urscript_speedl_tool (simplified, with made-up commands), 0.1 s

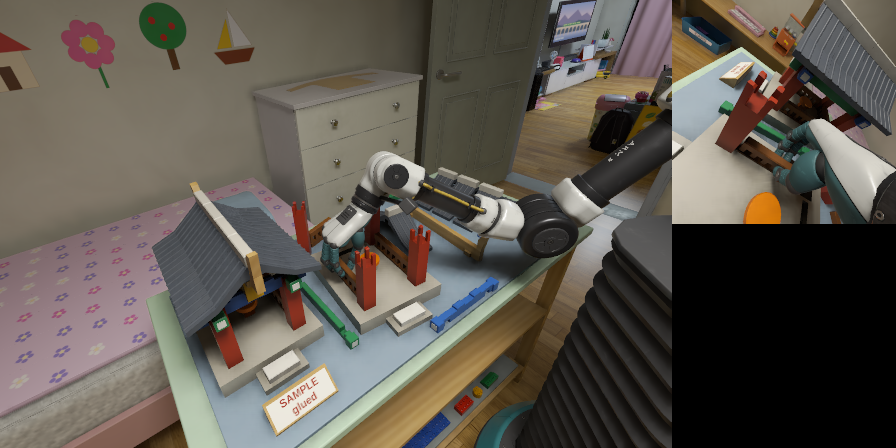R -14 469 542, -4 100 -2, -88 -4 -47, 10, tips 15 35 124, 24 60 125, 6 60 125, -10 43 56, -22 42 51. Base. Camera 545, -4 55 84, 100 7 0

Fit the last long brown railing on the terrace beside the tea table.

speedl(in_tool([0.000, 0.000, 0.000, 0.00, 0.00, 0.00]), a=5)
rq_move(206)
set_thumb([-0.001, -0.033, 0.000])
set_index([0.000, 0.028, 0.001])
set_middle([-0.001, 0.028, 0.001])
set_ring([0.001, -0.006, 0.011])
set_little([0.000, 0.000, 0.000])
set_base([0.000, 0.000, 0.00])
